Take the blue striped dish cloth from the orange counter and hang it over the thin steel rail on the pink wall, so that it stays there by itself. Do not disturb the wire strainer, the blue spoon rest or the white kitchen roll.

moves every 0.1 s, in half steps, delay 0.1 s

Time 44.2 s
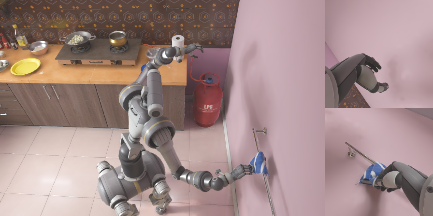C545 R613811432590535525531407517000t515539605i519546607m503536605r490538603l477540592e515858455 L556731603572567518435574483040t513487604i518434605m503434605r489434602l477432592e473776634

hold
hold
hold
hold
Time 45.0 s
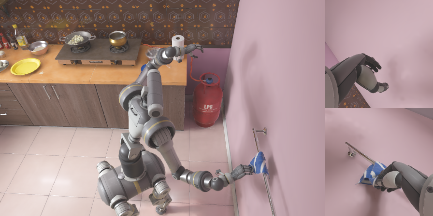C545 R613811431590535525531407517000t515539605i519547607m503537605r490538603l477540592e515858455 L556731603572567518435574483040t513487604i518434605m503434605r489434602l477432592e473776634

Rt498488500i499508499m499519502r499516500l498520501
Rt499483500i499513500m500519502r500516500l500519500
Rt499475500i499512498m501515500r501510499l502510499
Rt499485500i500507499m501509499r501508499l502504499
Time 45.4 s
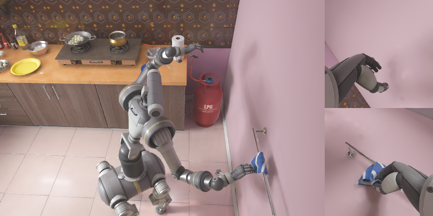C545 R613811431590535525531407517020t513525604i517558606m503556606r489556603l476561593e515858455 L556731603572567518435574483040t513487604i518434605m503434605r489434602l477432592e473776634

Rt499494500i500502499m500504500
Rr500503500
Ri500499500
hold
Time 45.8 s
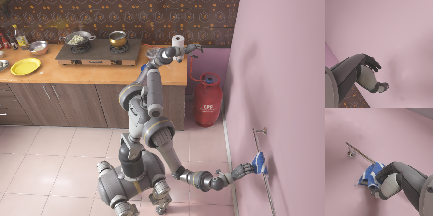C545 R613811431590535525531407517029t512518604i517560605m503560606r490560602l477562592e515858455 L556731603572567518435574483040t513487604i518434605m503434605r489434602l477432592e473776634

hold
hold
hold
hold
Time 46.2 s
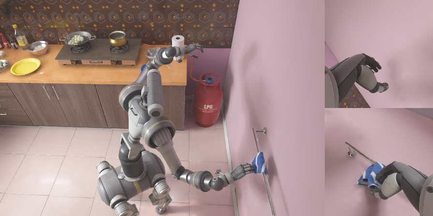C545 R613811431590535525531407517028t512519604i517559605m503560606r490560602l477562592e515858455 L556731603572567518435574483040t513487604i518434605m503434605r489434602l477432592e473776634

hold
R494500496t500498500i500503500m500502500r500502500l500503500
R485500489t500494500i500506500m500506500r500506500l500506500
R471500478t500491500i500509500m500509500r500509500l500509500
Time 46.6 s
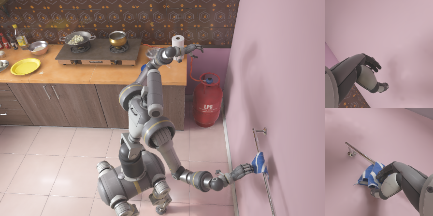C545 R612811431590535525531407517031t512518604i517561605m503561606r490562602l477564592e515858455 L556731603572567518435574483040t513487604i518434605m503434605r489434602l477432592e473776634

R462500470t500489500i500510500m500511499r500510500l500510499
R454500465t500491500i500509500m500509499r500509500l500508499
R452500463m500505500
R454500463e479504489
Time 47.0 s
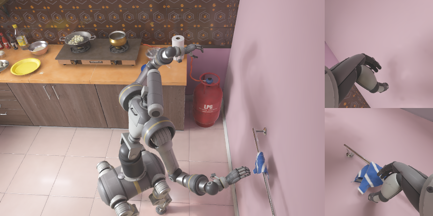C545 R604811424590535525531407517054t512506605i518573605m503573605r490573602l476575591e510858451 L556731603572567518435574483040t513487604i518434605m503434605r489434602l477432592e473776634

R458500468
R467502476
R479502485
R490500491
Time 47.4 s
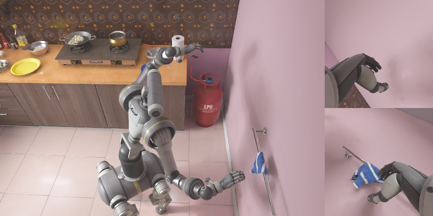C545 R596811418590535525531407517057t512505604i518574605m503574605r490575602l477576591e506859449 L556731603572567518435574483040t513487604i518434605m503434605r489434602l477432592e473776634

hold
hold
hold
hold
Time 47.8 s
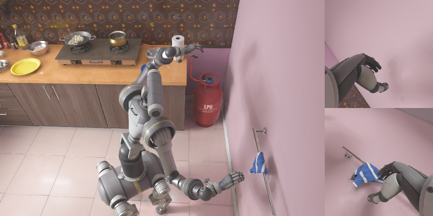C545 R595811418590535525531407517057t512505604i518574605m503574605r490575602l477576591e505859448 L556731603572567518435574483040t513487604i518434605m503434605r489434602l477432592e473776634

hold
R500500500
hold
hold
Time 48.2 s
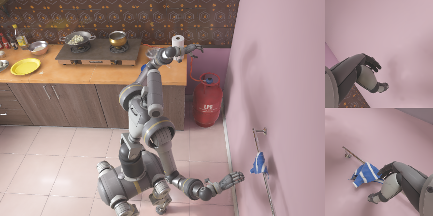C545 R595811418590535525531407517057t512505604i518574605m503574605r490575602l477576591e505859448 L556731603572567518435574483040t513487604i518434605m503434605r489434602l477432592e473776634

hold
hold
hold
hold
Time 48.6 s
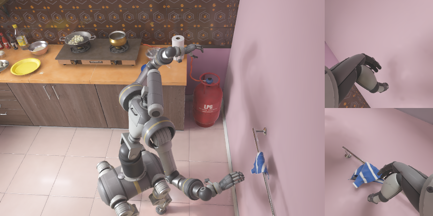C545 R595811418590535525531407517057t512505604i518574605m503574605r490575602l477576591e505859448 L556731603572567518435574483040t513487604i518434605m503434605r489434602l477432592e473776634

hold
hold
hold
hold
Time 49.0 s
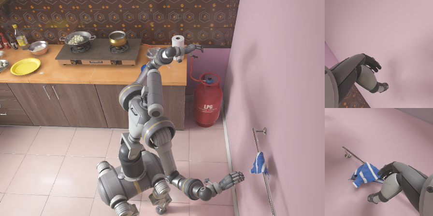C545 R595811418590535525531407517057t512505604i518574605m503574605r490575602l477576591e505859448 L556731603572567518435574483040t513487604i518434605m503434605r489434602l477432592e473776634

hold
hold
hold
hold
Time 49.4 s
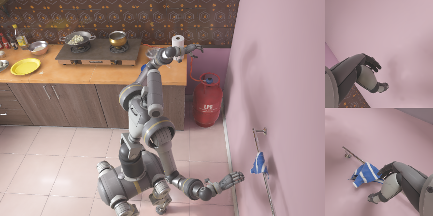C545 R595811418590535525531407517057t512505604i518574605m503574605r490575602l477576591e505859448 L556731603572567518435574483040t513487604i518434605m503434605r489434602l477432592e473776634

hold
hold
hold
hold
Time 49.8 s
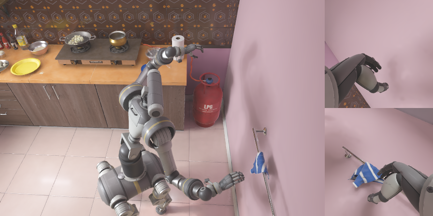C545 R595811418590535525531407517057t512505604i518574605m503574605r490575602l477576591e505859448 L556731603572567518435574483040t513487604i518434605m503434605r489434602l477432592e473776634

hold
hold
hold
hold
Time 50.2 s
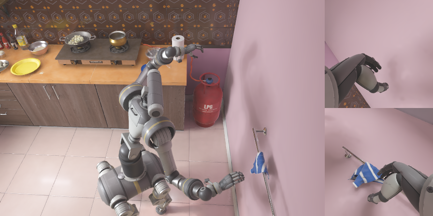C545 R595811418590535525531407517057t512505604i518574605m503574605r490575602l477576591e505859448 L556731603572567518435574483040t513487604i518434605m503434605r489434602l477432592e473776634

done
